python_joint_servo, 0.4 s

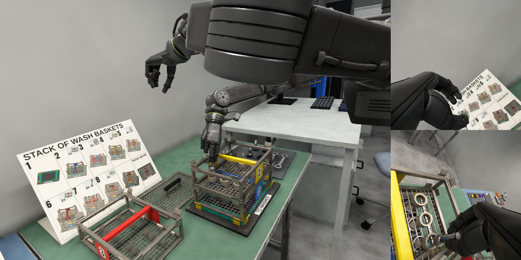R joints 72 2 -87 70 98 -56 -64, 470 169 178, 18 10 -98, -50 87 0, 6, tips 13 29 104, 20 47 105, 6 48 105, -9 35 47, -18 34 43. L joints 111 71 -99 120 53 -60 60, 560 280 431, 37 0 -93, -93 0 -37, 26, tips 12 -20 105, 20 -59 105, 5 -58 105, -9 -34 56, -18 -33 50. Torso joints 860. Base. Camera 97 729 502, 58 -75 -31, -80 -59 -8
right.servo_j([1.251, 0.027, -1.521, 1.224, 1.704, -0.972, -1.116])
right.gripper.move(0.006)
right.move_thumb(0.013, 0.029, 0.104)
right.move_index(0.020, 0.047, 0.105)
right.move_middle(0.006, 0.048, 0.105)
right.move_ring(-0.009, 0.035, 0.047)
right.move_little(-0.018, 0.034, 0.043)
left.servo_j([1.943, 1.237, -1.722, 2.094, 0.931, -1.050, 1.045])
left.gripper.move(0.026)
left.move_thumb(0.012, -0.020, 0.105)
left.move_index(0.020, -0.059, 0.105)
left.move_middle(0.005, -0.058, 0.105)
left.move_ring(-0.009, -0.034, 0.056)
left.move_little(-0.018, -0.033, 0.050)
torso.move(0.860)
base.move(0.000, 0.000, 0.000)

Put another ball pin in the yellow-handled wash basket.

right.servo_j([1.219, 0.017, -1.503, 1.173, 1.737, -0.983, -1.169])
right.gripper.move(0.000)
right.move_thumb(0.013, 0.038, 0.101)
right.move_index(0.019, 0.043, 0.104)
right.move_middle(0.005, 0.043, 0.104)
left.move_thumb(0.013, -0.020, 0.105)
left.move_index(0.020, -0.060, 0.105)
left.move_little(-0.017, -0.033, 0.050)
